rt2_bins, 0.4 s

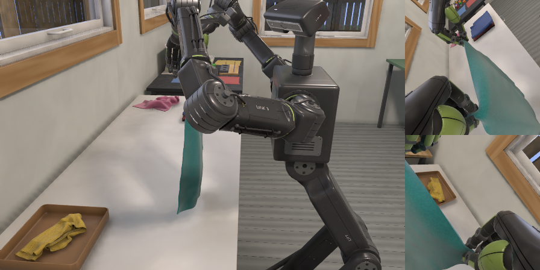R 365 -108 1298, 3 -4 -100, 91 42 1, 0, tips 18 42 125, 22 55 127, 2 46 125, -13 47 122, -28 49 109. L 367 118 1298, 8 2 -100, -20 98 0, 0, tips 13 -48 122, 22 -51 126, 3 -45 125, -13 -47 122, -28 -49 109. Base. Camera 188 1138 1534, 12 -92 -38, -99 -12 0

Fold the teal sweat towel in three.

0 128 129 128 128 128 128 255 128 128 128 128 128 128 128 128 128 128 128 128 128 128 128 129 129 128 128 128 128 254 128 128 128 128 128 128 128 128 128 128 128 128 128 128 128 128 128 128
